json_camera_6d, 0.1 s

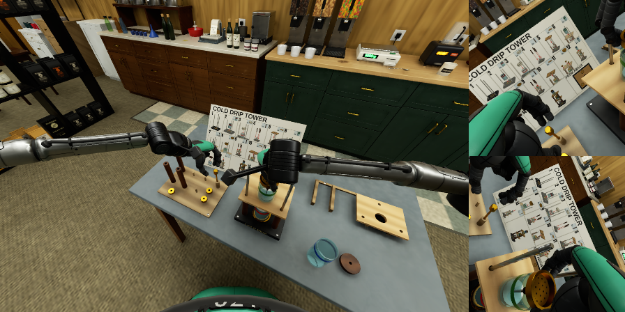R 105 65 495, 26 65 72, -14 -71 69, 51, tips 15 13 124, 24 79 125, 7 78 125, -10 43 56, -22 42 51. L -81 41 585, 15 74 65, -57 61 -56, 36, tips 15 -21 124, 24 -73 125, 6 -72 125, -10 -40 66, -21 -40 59. Base. Head 0 43. Camera 1389, 0 -70 -72
{"right": {"position": [0.105, 0.065, 0.495], "rotation": [-0.955, 0.281, 0.097, -0.138, -0.709, 0.691], "gripper": 0.051, "thumb": [0.015, 0.013, 0.124], "index": [0.024, 0.079, 0.125], "middle": [0.007, 0.078, 0.125], "ring": [-0.010, 0.043, 0.056], "little": [-0.022, 0.042, 0.051]}, "left": {"position": [-0.081, 0.041, 0.585], "rotation": [0.810, 0.283, -0.513, -0.565, 0.609, -0.556], "gripper": 0.036, "thumb": [0.015, -0.021, 0.124], "index": [0.024, -0.073, 0.125], "middle": [0.006, -0.072, 0.125], "ring": [-0.010, -0.040, 0.066], "little": [-0.021, -0.040, 0.059]}, "base": [0.000, 0.000, 0.000], "head": [0.002, 0.752]}

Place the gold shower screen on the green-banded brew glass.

{"right": {"position": [0.106, 0.067, 0.496], "rotation": [-0.955, 0.280, 0.099, -0.138, -0.714, 0.687], "gripper": 0.036, "thumb": [0.017, 0.030, 0.122], "index": [0.023, 0.072, 0.125], "middle": [0.006, 0.071, 0.123], "ring": [-0.010, 0.042, 0.056], "little": [-0.022, 0.041, 0.051]}, "left": {"position": [-0.081, 0.041, 0.585], "rotation": [0.810, 0.283, -0.513, -0.565, 0.609, -0.556], "gripper": 0.036, "thumb": [0.015, -0.022, 0.124], "index": [0.024, -0.073, 0.125], "middle": [0.006, -0.072, 0.125], "ring": [-0.010, -0.040, 0.065], "little": [-0.021, -0.040, 0.059]}, "base": [0.000, 0.000, 0.000], "head": [-0.001, 0.750]}
